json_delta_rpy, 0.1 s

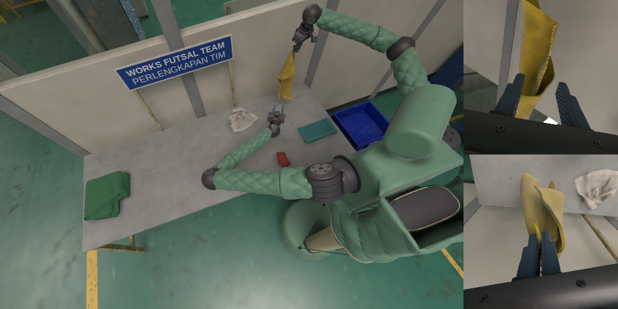R 867 -56 1357, 17 8 -98, -34 94 2, 4. L 723 92 1065, 81 -57 -9, 58 82 0, 44. Base. Camera -75 601 2160, 46 -7 -88, -33 -94 -9

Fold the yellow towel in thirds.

{"right": {"position": {"x": 0.6, "y": 0.8, "z": 0.0}, "rotation": {"roll": 0.3, "pitch": 0.3, "yaw": -2.7}, "grip": 0.00}, "left": {"position": {"x": -1.6, "y": -3.6, "z": 0.3}, "rotation": {"roll": -0.1, "pitch": 0.1, "yaw": 1.0}}}
